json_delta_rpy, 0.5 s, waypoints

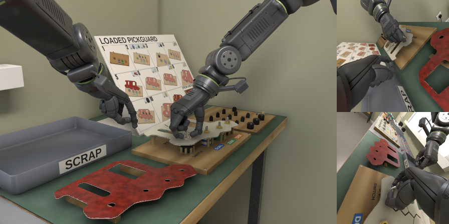R 435 40 30, 2 6 -100, 9 99 6, 9, tips 14 24 91, 15 55 91, 6 36 62, -8 34 56, -18 33 50. L 496 191 66, 13 4 -99, -27 96 0, 0, tips 28 -66 80, 24 -92 102, 5 -33 54, -8 -32 50, -19 -32 46. Base. Camera -68 461 273, 78 -57 -26, -59 -81 1

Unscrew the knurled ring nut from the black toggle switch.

{"right": {"position": {"x": -1.6, "y": 1.5, "z": 0.2}, "rotation": {"roll": 0.0, "pitch": 0.9, "yaw": 42.4}, "grip": 0.00, "thumb": {"thumb_x": 0.0, "thumb_y": 5.4, "thumb_z": -1.5}, "index": {"index_x": 1.2, "index_y": -6.3, "index_z": -2.1}, "middle": {"middle_x": 0.0, "middle_y": 0.6, "middle_z": -3.2}, "ring": {"ring_x": 0.5, "ring_y": 0.0, "ring_z": -3.0}, "little": {"little_x": 0.0, "little_y": 0.0, "little_z": -0.9}}, "left": {"position": {"x": 0.0, "y": -1.2, "z": 0.2}, "rotation": {"roll": 0.1, "pitch": 0.0, "yaw": 0.0}, "thumb": {"thumb_x": 0.0, "thumb_y": -0.2, "thumb_z": -0.2}, "index": {"index_x": -0.1, "index_y": 0.9, "index_z": 0.2}, "middle": {"middle_x": 0.0, "middle_y": 0.0, "middle_z": -0.1}, "ring": {"ring_x": 0.0, "ring_y": -0.1, "ring_z": -0.1}, "little": {"little_x": 0.1, "little_y": 0.3, "little_z": 0.5}}}
